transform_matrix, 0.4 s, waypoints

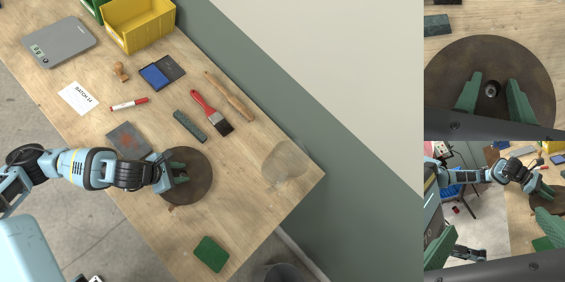R 440 -184 294, -11 93 -36, 99 8 -9, 110. L 626 132 41, 68 -31 -67, -41 -91 0, 36. Camera 429 -24 897, 37 19 -91, 73 -67 15
right matrix: 0.055 0.992 -0.111 0.440 0.367 0.083 0.926 -0.184 0.928 -0.092 -0.360 0.294; gripper: 0.110
left matrix: 0.607 -0.413 0.679 0.626 -0.277 -0.911 -0.307 0.132 0.745 -0.002 -0.667 0.041; gripper: 0.036

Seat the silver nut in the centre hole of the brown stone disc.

left matrix: 0.607 -0.413 0.679 0.623 -0.277 -0.911 -0.307 0.134 0.745 -0.002 -0.667 0.097
